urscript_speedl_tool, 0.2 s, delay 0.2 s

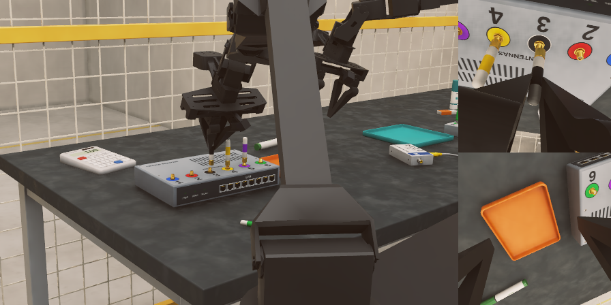R 182 229 1193, -32 94 7, -78 -22 -58, 66. L -27 273 1080, -25 87 43, -87 -1 -49, 7. Camera 376, 0 26 97, 100 -2 0

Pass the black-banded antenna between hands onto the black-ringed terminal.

speedl(in_tool([0.000, 0.000, 0.000, 0.00, 0.00, 0.00]), a=5) # right
rq_move(0) # right
speedl(in_tool([-0.010, 0.002, 0.009, -0.03, -0.03, 0.02]), a=5) # left
rq_move(255) # left
